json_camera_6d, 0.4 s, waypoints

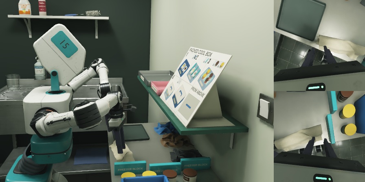R -75 283 1262, 12 97 21, -20 23 -95, 40. L -140 229 1481, 12 93 34, 63 19 -75, 40. Base. Camera 673, 1 -97 -24
{"right": {"position": [-0.075, 0.283, 1.262], "rotation": [0.973, -0.075, -0.219, -0.197, 0.232, -0.953], "gripper": 0.040}, "left": {"position": [-0.140, 0.229, 1.481], "rotation": [0.767, -0.302, 0.566, 0.631, 0.194, -0.751], "gripper": 0.040}, "base": [0.000, 0.000, 0.000]}

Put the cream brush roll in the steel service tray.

{"right": {"position": [-0.072, 0.280, 1.249], "rotation": [0.980, -0.076, -0.183, -0.161, 0.233, -0.959], "gripper": 0.040}, "left": {"position": [-0.136, 0.230, 1.479], "rotation": [0.690, -0.342, 0.638, 0.714, 0.180, -0.676], "gripper": 0.046}, "base": [0.000, 0.000, 0.000]}
